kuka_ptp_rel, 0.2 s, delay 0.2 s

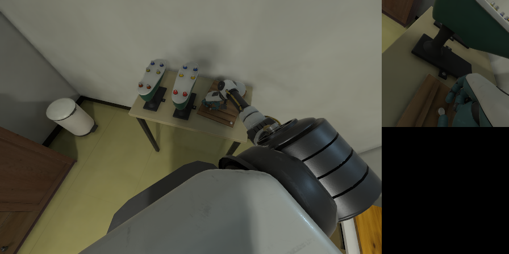R joints 11 33 66 63 -56 -56, 442 -435 26, 0 0 -100, 86 51 0, 12, tips 17 28 106, 17 66 108, 6 43 74, -10 41 66, -21 39 59. Torso joints 441. Base. Head -33 61. Camera 46 -41 785, 40 -26 -88, -54 -84 0

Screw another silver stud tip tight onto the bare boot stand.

PTP_REL {A1 0.46, A2 -0.36, A3 -1.16, A4 0.05, A5 0.29, A6 -0.87}
GRIP(11.6)
